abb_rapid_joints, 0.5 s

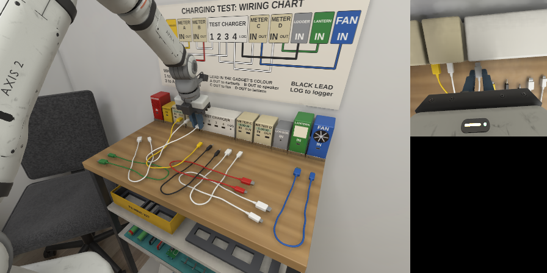R joints 34 38 94 -3 33 10, 579 -363 51, 19 -17 -97, -67 -74 0, 16. Torso joints 426. Base. Camera -108 -260 398, 85 -16 -50, -21 -98 -5
MoveAbsJ [34.4,38.2,93.9,-3.2,33.3,10.2], vmax, fine, tool0;
g_MoveTo 15.8;
Set_torso [425.8];
Set_base [0.0,0.0,0.0];

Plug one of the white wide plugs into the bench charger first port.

MoveAbsJ [34.5,39.6,91.1,-3.0,34.7,9.9], vmax, fine, tool0;
g_MoveTo 0.0;
Set_base [0.0,-0.1,0.0];
